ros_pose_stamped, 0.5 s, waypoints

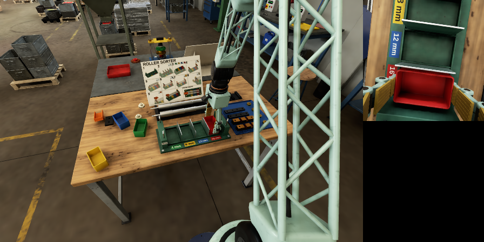R 651 -156 58, 0 0 -100, 100 0 0, 108. Base. Head -15 45. Camera 58 189 738, 68 -18 -71, -26 -97 0
pose: {position: {x: 0.6513, y: -0.1563, z: 0.0583}, orientation: {x: -0.707, y: -0.707, z: 0.002, w: 0.000}}
gripper: {position: 0.1085}
base: {forward: 0.0000, left: 0.0000, turn_left: 0.000}
head: {pan: -0.260, tilt: 0.785}

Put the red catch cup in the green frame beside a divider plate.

pose: {position: {x: 0.6512, y: -0.1564, z: 0.0541}, orientation: {x: -0.705, y: -0.710, z: 0.007, w: -0.003}}
gripper: {position: 0.0997}
base: {forward: 0.0000, left: 0.0003, turn_left: 0.000}
head: {pan: -0.262, tilt: 0.785}
